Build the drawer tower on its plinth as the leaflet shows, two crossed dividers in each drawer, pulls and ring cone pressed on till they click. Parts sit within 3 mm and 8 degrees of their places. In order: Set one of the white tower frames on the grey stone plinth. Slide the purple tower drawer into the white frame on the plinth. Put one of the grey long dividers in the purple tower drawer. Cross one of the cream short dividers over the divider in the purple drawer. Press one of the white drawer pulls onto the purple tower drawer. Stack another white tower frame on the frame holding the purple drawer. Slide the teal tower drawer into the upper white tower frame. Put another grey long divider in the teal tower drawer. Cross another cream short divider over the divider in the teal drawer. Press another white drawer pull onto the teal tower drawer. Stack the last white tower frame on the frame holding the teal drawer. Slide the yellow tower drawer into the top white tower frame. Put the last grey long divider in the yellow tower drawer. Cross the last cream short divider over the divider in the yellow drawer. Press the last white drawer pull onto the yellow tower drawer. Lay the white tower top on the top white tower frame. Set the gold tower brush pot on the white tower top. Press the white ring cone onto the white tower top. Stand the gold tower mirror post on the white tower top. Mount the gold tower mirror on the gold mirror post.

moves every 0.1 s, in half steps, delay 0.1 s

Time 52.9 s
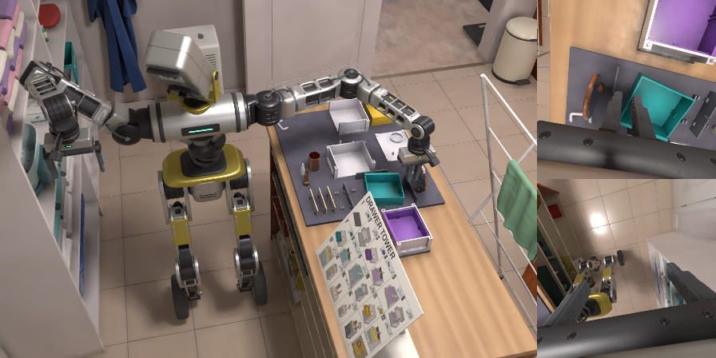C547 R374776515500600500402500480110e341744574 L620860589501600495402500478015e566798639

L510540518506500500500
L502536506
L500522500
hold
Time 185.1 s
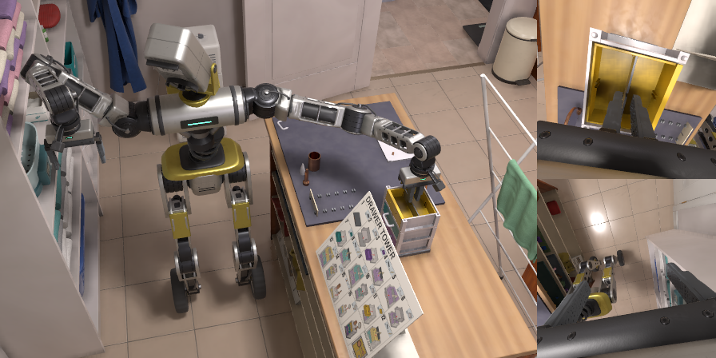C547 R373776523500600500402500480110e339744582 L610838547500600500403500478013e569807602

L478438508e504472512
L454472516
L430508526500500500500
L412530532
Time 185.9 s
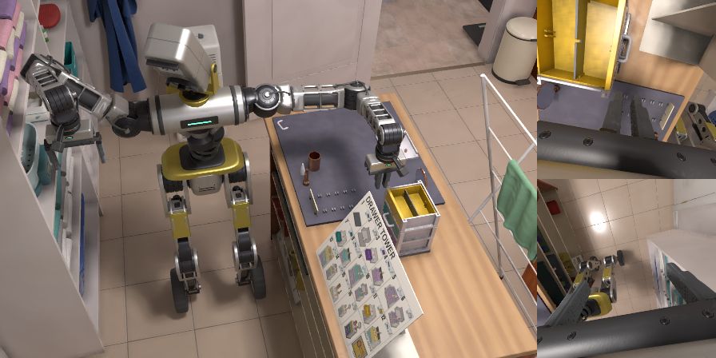C547 R373776523500600500402500480110e339744582 L583836557501600500402501479013e570800624

L398540536
L398540536
L398540536500502502500
L398540534e492488524
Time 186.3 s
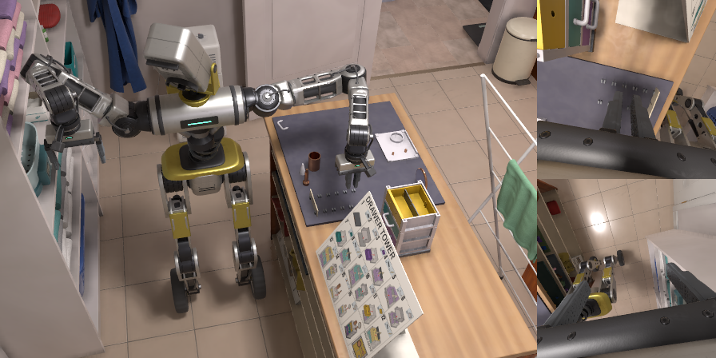C547 R373776523500600500402500480110e339744582 L562845565501600500402501479013e568792636

L402542534
L412546530
L426554526
L452564516
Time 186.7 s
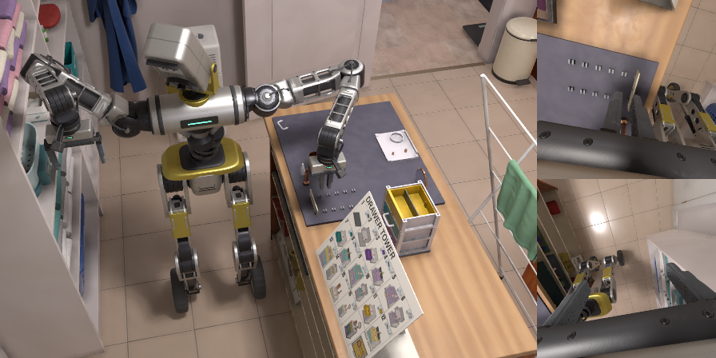C547 R373776523500600500402500480110e339744582 L543854573501600500402501480013e567790640

L478570508
L492562502
L498546500
L500524500
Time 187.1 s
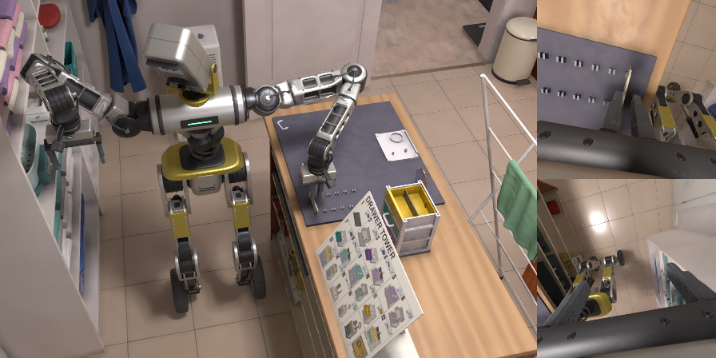C547 R373776523500600500402500480110e339744582 L538868574500600500402500480013e568792637

hold
hold
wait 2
L502512500
L502528500
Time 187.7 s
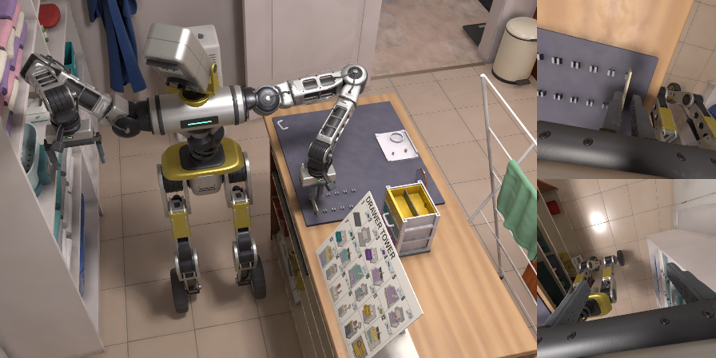C547 R373776523500600500402500480110e339744582 L538869574500600500402500480013e568793636

L500540500
L500540500
L500534500
L500524500
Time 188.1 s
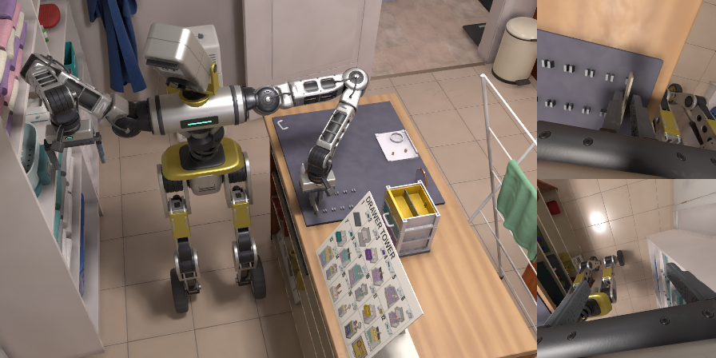C547 R373776523500600500402500480110e339744582 L538877574500600500402500480013e569795634

hold
hold
L500500500
L500500500500502500487
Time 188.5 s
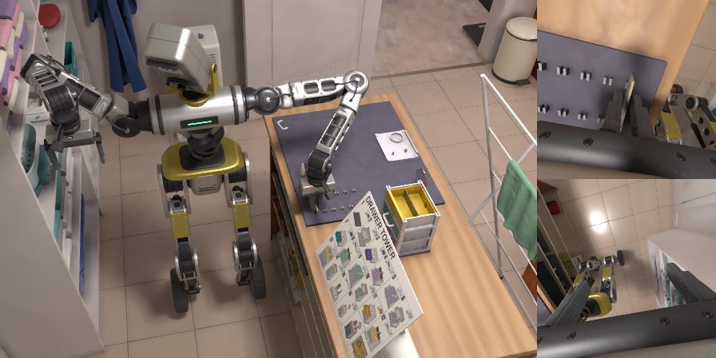C547 R373776523500600500402500480110e339744582 L538880574500600500402500480013e569796633

hold
L500500500500500500500
hold
hold
hold
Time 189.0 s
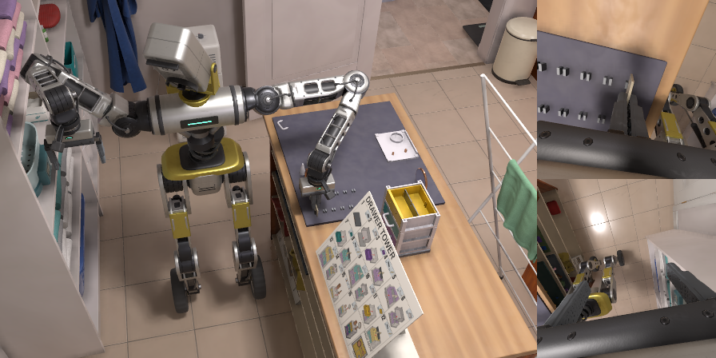C547 R373776523500600500402500480110e339744582 L538880574500600500402500480002e569796633

L500482500
L500462500
L500444500
L500430500
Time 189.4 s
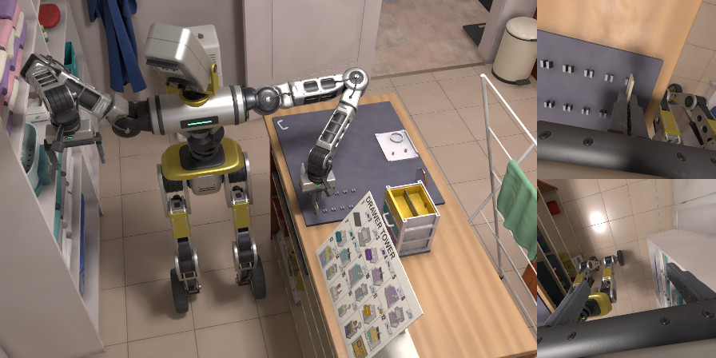C547 R373776523500600500402500480110e339744582 L538875574500600500402500480002e569795634

L500412500
L502398498500502500500
L514394496500508500500e492496522
L528398490502518500500e498504512
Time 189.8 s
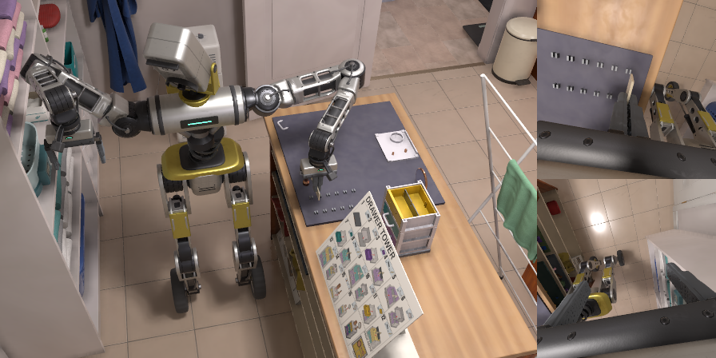C547 R373776523500600500402500480110e339744582 L538855574500600500402500481002e567790639

L550414480502534500500
L572434470502548500500
L590454464502558500500
L598470460502562500500
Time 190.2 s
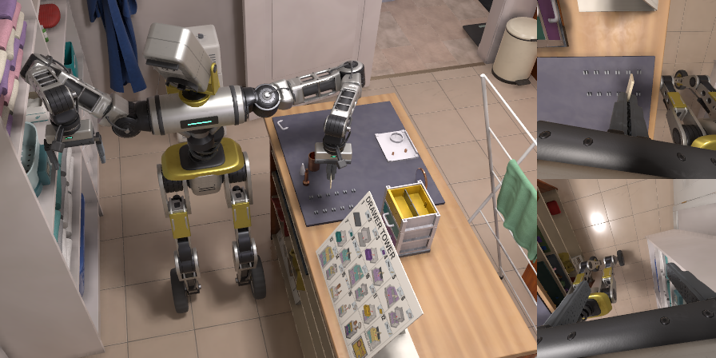C547 R373776523500600500402500480110e339744582 L550838569500600500400500509002e567791639

L602480460502566498500
L604482458502568496500
L604482458502568496500
L604482458502566496500
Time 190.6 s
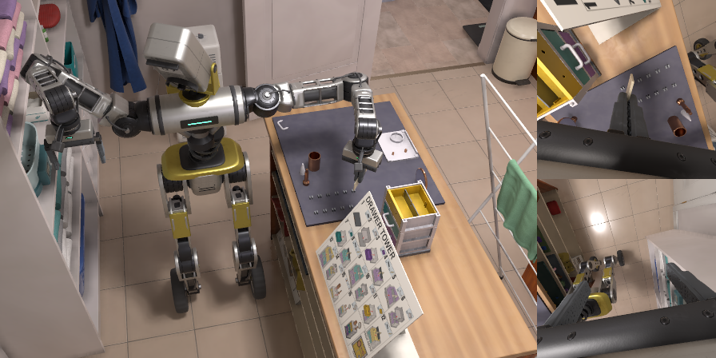C547 R373776523500600500402500480110e339744582 L572833561500600502416499554002e569796631

L604484458500566496500
L602484458500566496500
L598484460500564494500
L592488462500560494500e494500428
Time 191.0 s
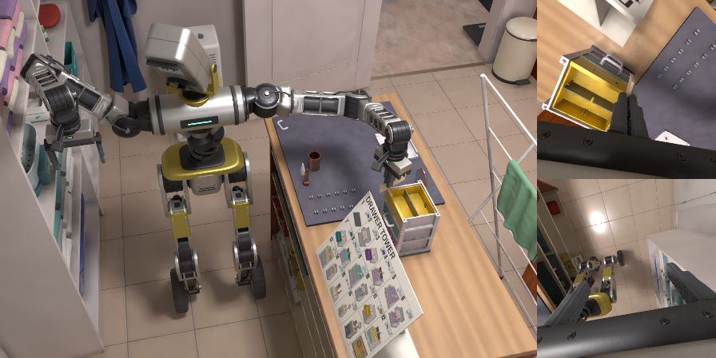C547 R373776523500600500402500480110e339744582 L593829552502600501451500587002e571803616

L570506472502544496500e494490448
L546526482500528496500e496500472
L524538490500514496500e498512492
L510538496e500512504
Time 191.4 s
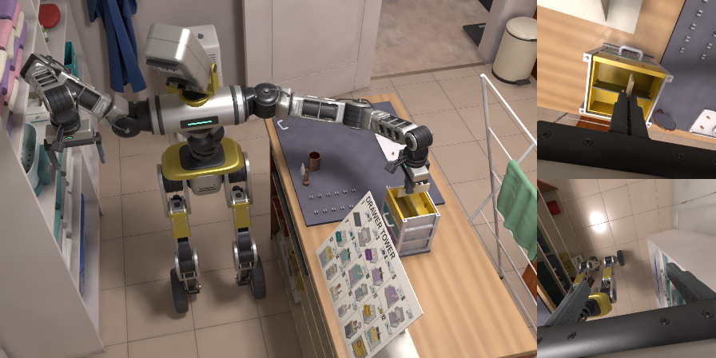C547 R373776523500600500402500480110e339744582 L606831547504600500477501597002e569803604

L502524498e502502506
Le500500506
hold
hold
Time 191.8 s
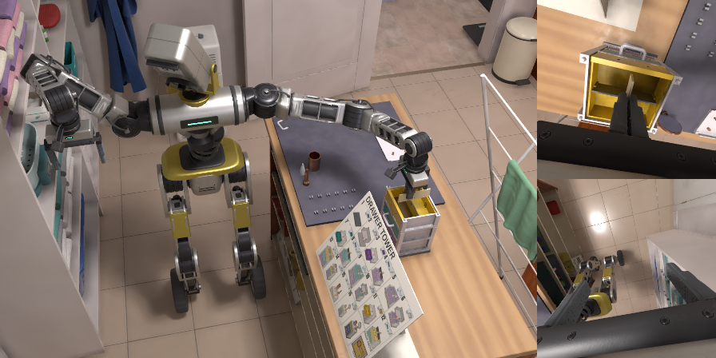C547 R373776523500600500402500480110e339744582 L606835546505600500478501598002e569804605

L500502500
L500506502
L500510502502500500500
L500510502
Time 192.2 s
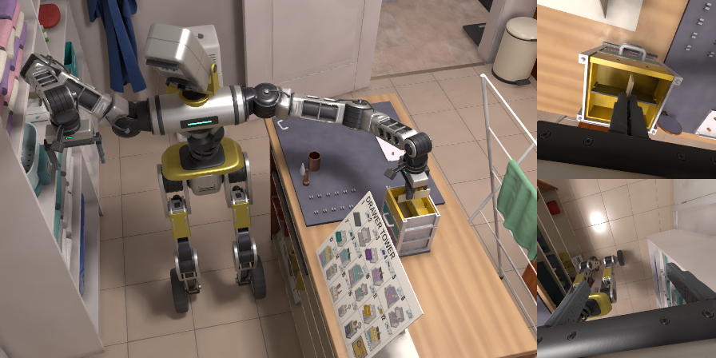C547 R373776523500600500402500480110e339744582 L606836546505600501478500598002e569804605

L500510500
L498508500
L498508500
L498508500
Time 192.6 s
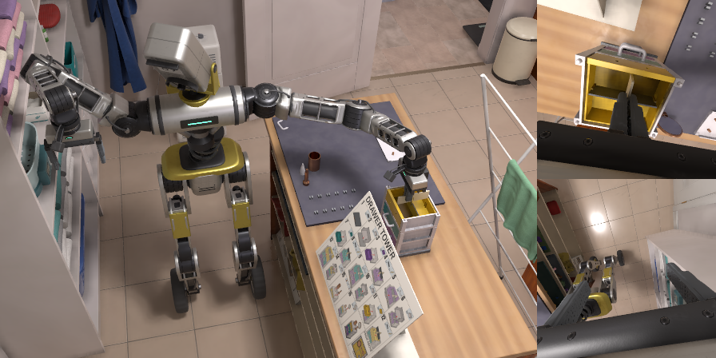C547 R373776523500600500402500480110e339744582 L606838547505600501478500598002e569805606

L498508500
L498508500500500502500
L500508500498500504500
L502510498498500506500
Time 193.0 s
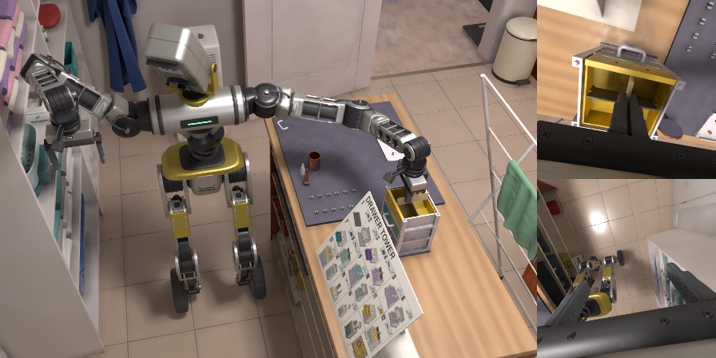C547 R373776523500600500402500480110e339744582 L606840547504600501478500598002e570805606

L502510500498500506500
L502512500
L502510502500500502500
L500506502
